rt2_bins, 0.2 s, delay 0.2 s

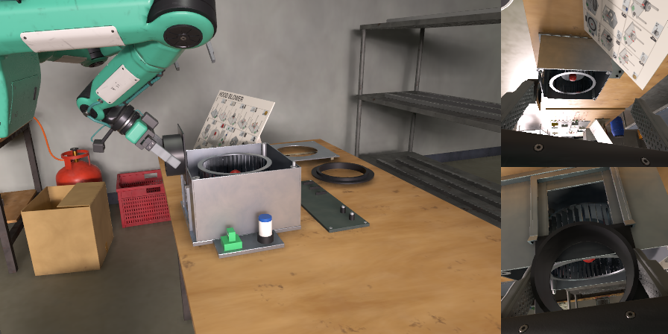R 446 -58 182, 71 1 -71, -1 100 0, 99. L 575 337 384, 14 -59 -79, 99 1 16, 110. Base. Camera 385 -984 439, 26 92 -30, 96 -28 -3

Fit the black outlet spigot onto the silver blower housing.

0 128 128 114 128 128 128 47 128 128 128 128 128 128 0 128 128 128
